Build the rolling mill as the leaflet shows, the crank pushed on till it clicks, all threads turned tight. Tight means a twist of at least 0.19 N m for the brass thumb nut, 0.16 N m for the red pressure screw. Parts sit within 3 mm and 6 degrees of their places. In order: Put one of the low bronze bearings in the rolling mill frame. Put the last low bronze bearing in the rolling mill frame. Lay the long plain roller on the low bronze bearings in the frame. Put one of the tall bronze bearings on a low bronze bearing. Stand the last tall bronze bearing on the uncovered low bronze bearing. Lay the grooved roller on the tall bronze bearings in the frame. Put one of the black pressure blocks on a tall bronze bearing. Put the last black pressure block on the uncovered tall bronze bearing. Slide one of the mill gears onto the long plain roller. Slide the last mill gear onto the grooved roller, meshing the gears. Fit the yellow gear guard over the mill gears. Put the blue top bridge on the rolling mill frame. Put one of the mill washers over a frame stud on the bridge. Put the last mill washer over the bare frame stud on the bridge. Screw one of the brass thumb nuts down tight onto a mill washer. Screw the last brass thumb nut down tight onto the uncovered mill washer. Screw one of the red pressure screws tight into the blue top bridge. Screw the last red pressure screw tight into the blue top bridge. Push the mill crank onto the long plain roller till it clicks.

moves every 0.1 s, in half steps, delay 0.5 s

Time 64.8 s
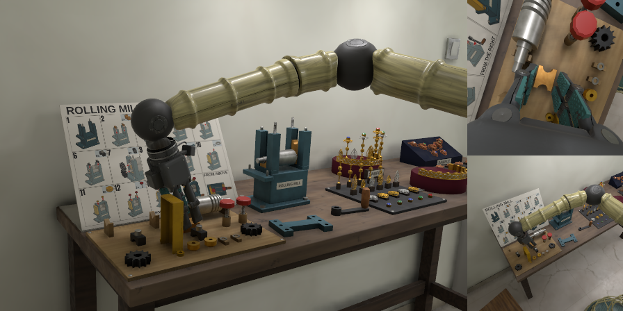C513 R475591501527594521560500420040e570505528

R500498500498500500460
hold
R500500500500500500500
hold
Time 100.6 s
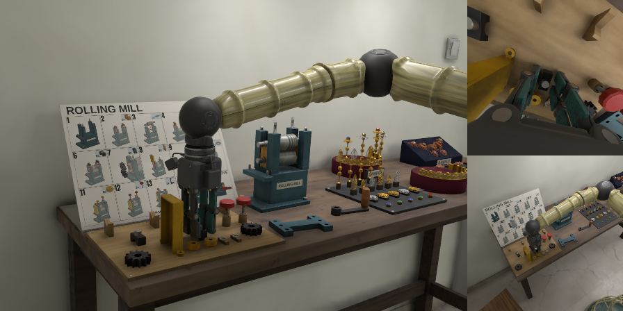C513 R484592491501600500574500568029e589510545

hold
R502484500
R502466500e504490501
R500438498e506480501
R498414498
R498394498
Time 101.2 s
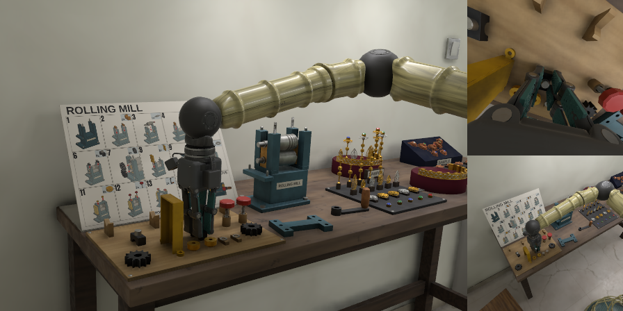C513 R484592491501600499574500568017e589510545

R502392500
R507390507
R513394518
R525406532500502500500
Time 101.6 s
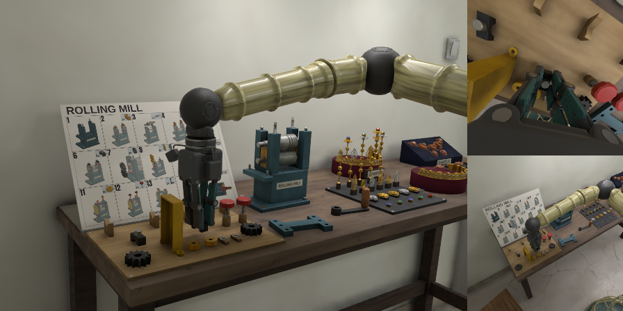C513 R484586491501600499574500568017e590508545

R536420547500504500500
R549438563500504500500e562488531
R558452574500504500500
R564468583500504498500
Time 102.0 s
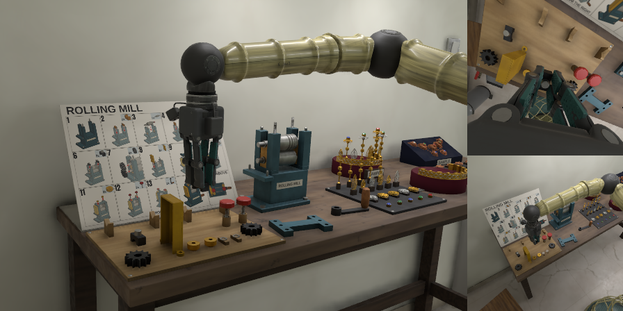C513 R484563492501600500574500568017e593497544

R566476585500506498500
R566482585
R566480585502504500500
R566478585502506500500
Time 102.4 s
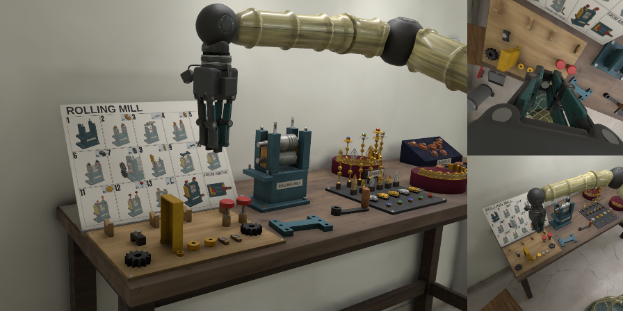C513 R492545502500600500575500566017e603491548

R564480583502506500500e575516524
R564480585500506498500e570520521
R566480585500506498500
R566480585
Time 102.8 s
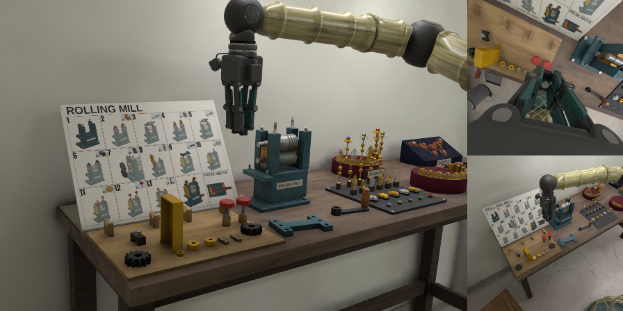C513 R506539520500600499577500564017e621492556

R566478583502504500500
R564480583502506500500
R564484581502506500500
R554496570500504500500
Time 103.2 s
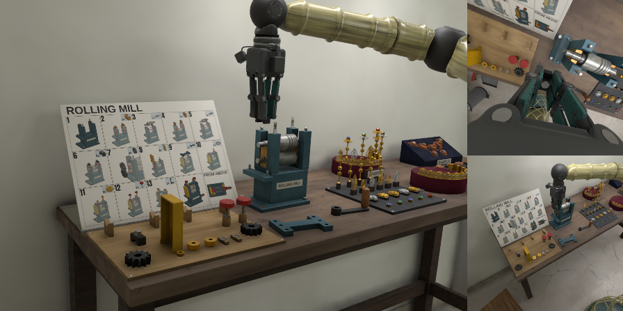C513 R520535539500600500580500560017e638495562

R543512554
R530532536502502498500
R518542523
R510540513
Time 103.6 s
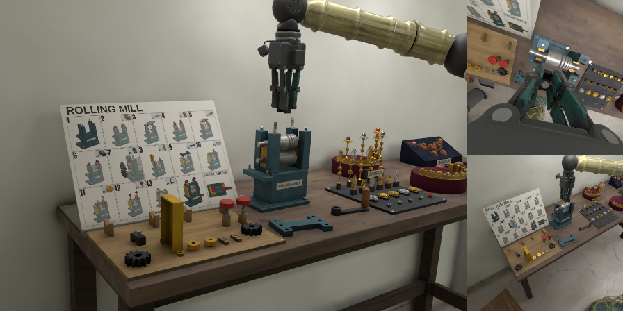C513 R535531557500600500582500557017e653498564

R503530504
R500518498
R500508498
R500502498
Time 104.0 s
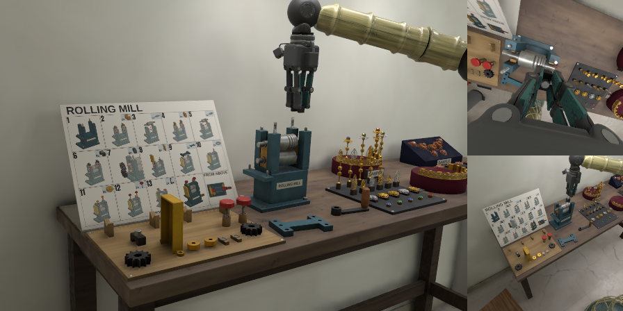C513 R545533570500600500583500555017e662502565

hold
hold
R500498498
hold
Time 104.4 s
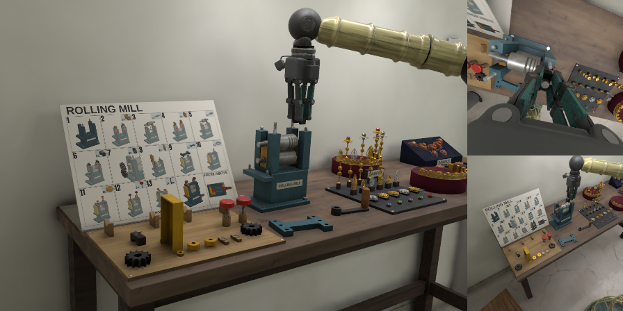C513 R546541572501600500583499555017e664504566

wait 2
R502504498498502502500
R502512500499502504500
R502514500
R500514498
R499514496
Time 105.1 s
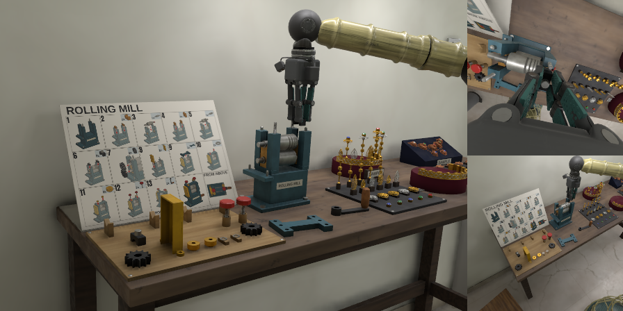C513 R546541572500600500583500555017e665504566

R500512498
R500510500e500510502
R500508498
hold
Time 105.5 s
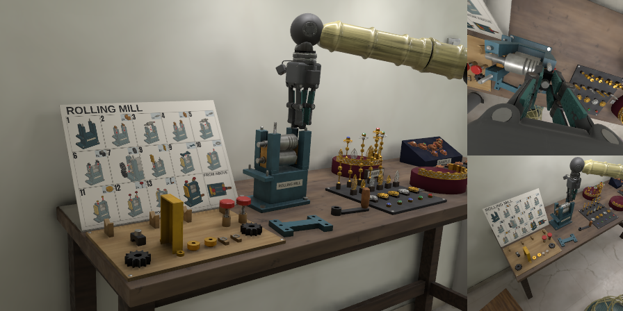C513 R546544572498600499584502554017e666506566

hold
hold
hold
R500498500500500500510
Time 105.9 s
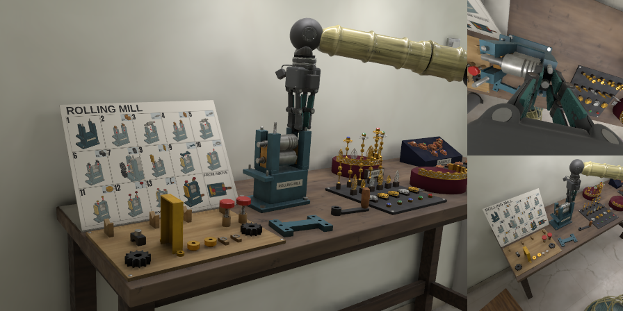C513 R546547572499600499584502554017e666507566

R500498498500500500507
hold
hold
hold
hold
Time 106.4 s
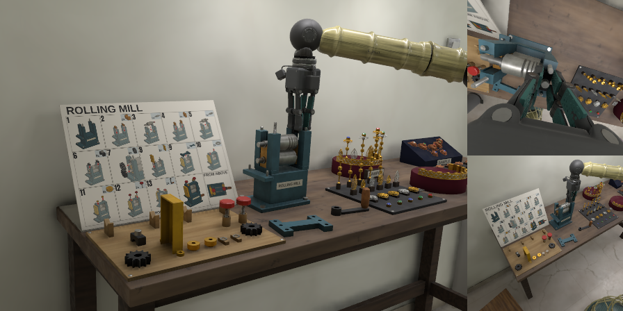C513 R546547572499600500584502554017e666508566

R500484498
R500466498
R500440498
R500422498500500500519
R495424493
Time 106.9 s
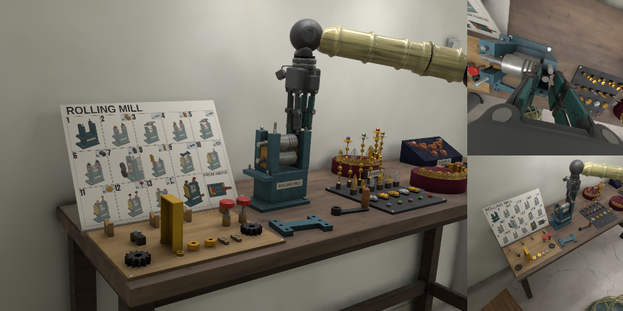C513 R546547572498600499584502554025e666508566

R490442487
R476468476
R462490464
R445510448502498500500
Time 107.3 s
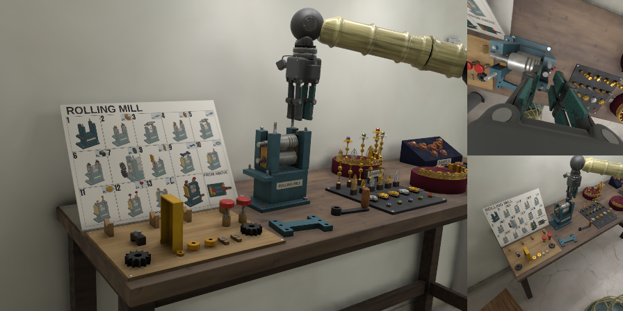C513 R546538572498600499584502554025e666505566

R433522434e436488494
R425526427500496500500e430494493
R423528425
R421528426500498500500
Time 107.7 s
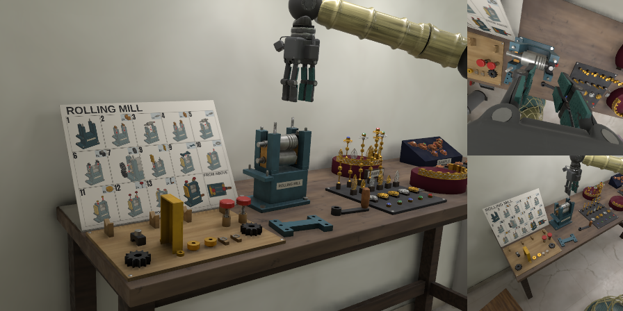C513 R543527568498600499584502554044e661500565

R421526424500498500500
R421526424500498500500
R423526425500498500500
R423526425
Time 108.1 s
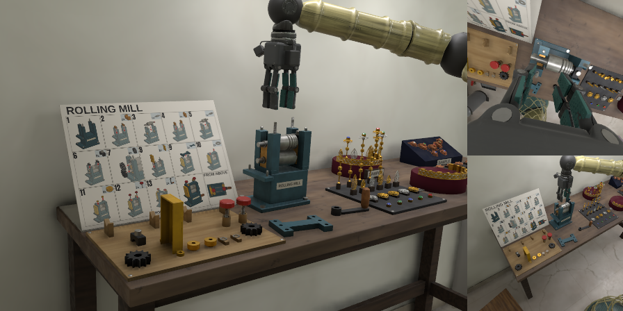C513 R528532555499600500583501556044e649497564

R423528425500498502500e419500473
R423528425500496502500e418504471
R425528425e418504467
R423526425500498500500
